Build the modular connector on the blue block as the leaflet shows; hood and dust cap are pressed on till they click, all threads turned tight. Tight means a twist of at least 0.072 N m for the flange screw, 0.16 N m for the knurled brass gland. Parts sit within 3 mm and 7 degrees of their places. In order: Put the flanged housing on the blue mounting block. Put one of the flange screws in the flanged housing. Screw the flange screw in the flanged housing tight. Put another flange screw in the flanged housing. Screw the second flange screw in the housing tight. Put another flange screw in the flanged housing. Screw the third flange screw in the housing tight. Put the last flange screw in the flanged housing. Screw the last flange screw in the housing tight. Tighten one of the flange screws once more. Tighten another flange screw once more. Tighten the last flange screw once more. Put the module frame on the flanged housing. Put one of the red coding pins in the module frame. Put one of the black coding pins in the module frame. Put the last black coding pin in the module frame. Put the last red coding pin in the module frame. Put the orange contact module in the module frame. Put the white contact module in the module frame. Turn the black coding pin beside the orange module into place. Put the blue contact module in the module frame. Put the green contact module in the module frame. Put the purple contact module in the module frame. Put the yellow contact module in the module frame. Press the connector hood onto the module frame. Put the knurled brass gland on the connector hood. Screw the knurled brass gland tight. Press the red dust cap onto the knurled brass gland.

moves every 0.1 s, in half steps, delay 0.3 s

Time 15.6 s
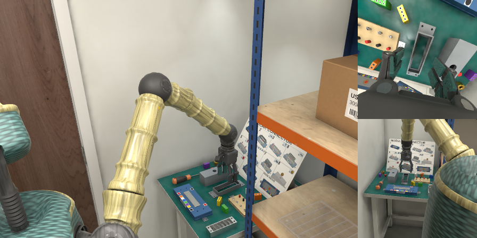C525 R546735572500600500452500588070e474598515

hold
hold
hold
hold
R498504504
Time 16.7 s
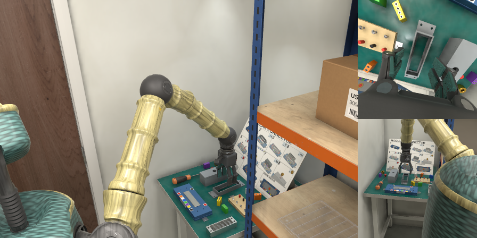C525 R545738573500600499452501588070e475601517

R500536500
R498524499
R498514499
hold
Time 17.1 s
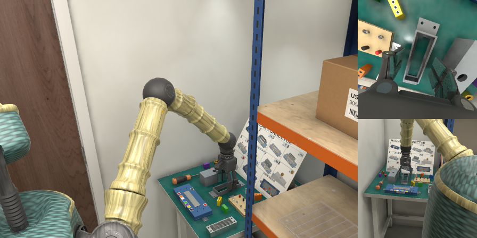C525 R545745573500600499452501588070e477604519

hold
hold
hold
R498498499500500500460
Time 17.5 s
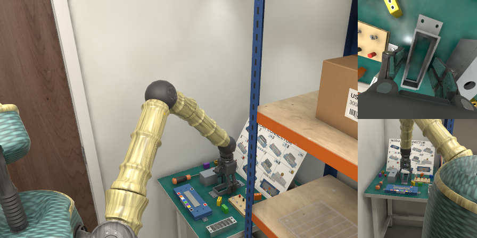C525 R545749573500600499452501588070e478607520

R498500499500500500460
R500500500500500500460
R501498498500500500460
R500498500501500498490
R498498499501500498490
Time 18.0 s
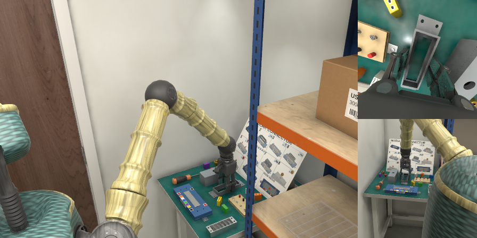C525 R545749573500600499452501588047e478607520

R498498499500500500490
hold
hold
R500498500
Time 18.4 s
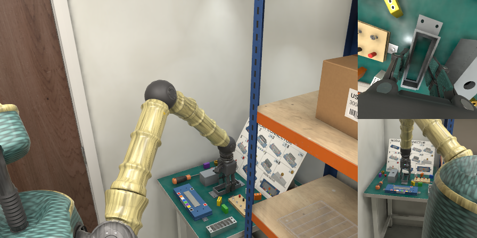C525 R545749573500600499452501588047e478606520

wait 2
R498482499
R494464498500504500500
R477454488500518500500
R459454478501532498500
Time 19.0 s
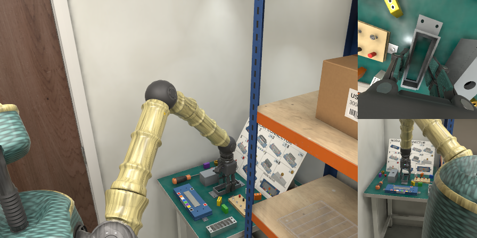C525 R545749573500600499452501588047e478606520

R446462473501546498500
R443470471500556500500
R443478471499560502500
R444480472499562502500e416494504
